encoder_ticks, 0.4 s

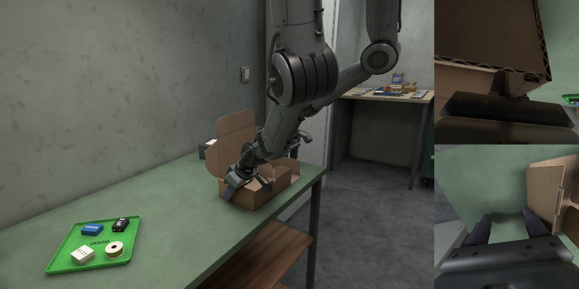R joints -10 14 -4 69 -24 -55 27, 298 -307 22, 1 2 -100, 1 100 2, 67. L joints -10 -5 -37 58 29 -21 15, 330 42 24, 54 -1 -84, 1 100 0, 13. Torso joints 774. Base. Camera -206 640 483, 66 -68 -32, -73 -68 -6
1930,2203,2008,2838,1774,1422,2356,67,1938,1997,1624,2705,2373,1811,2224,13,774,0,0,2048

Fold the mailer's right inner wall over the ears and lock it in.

1884,2158,2154,2907,1585,1481,2384,68,1946,1994,1627,2672,2368,1840,2237,3,773,0,0,2048
